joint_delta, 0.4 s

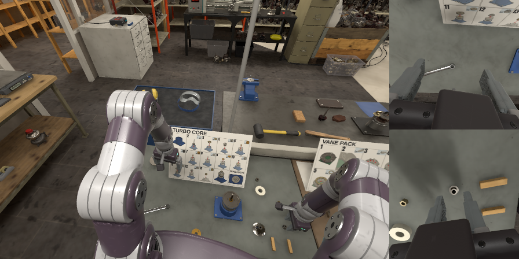R joints 22 41 47 85 0 7 60, 372 -315 937, 1 0 -100, -99 -14 -1, 32. L joints 11 20 36 99 0 26 -12, 411 259 1094, 1 0 -100, 1 -100 0, 94. Torso joints 912. Base. Camera 21 22 1790, 67 19 -72, 28 -96 0

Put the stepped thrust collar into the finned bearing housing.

R497544502468500486501500 L500501500499500501500500 B500500500
